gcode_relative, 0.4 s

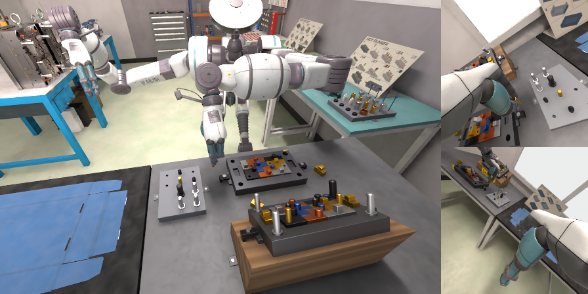R 480 -596 249, 1 0 -100, 90 44 1, 119, tips 21 -14 152, 30 130 154, 6 130 155. L 789 -95 124, 5 0 -100, -95 -29 -5, 0, tips 21 -45 153, 24 -72 155, 8 -53 82. Base. Camera 1270 -65 573, -77 -1 -64, 0 100 -1

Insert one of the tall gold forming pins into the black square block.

T2 G91 G1 X4.7 Y79.1 Z-19.6
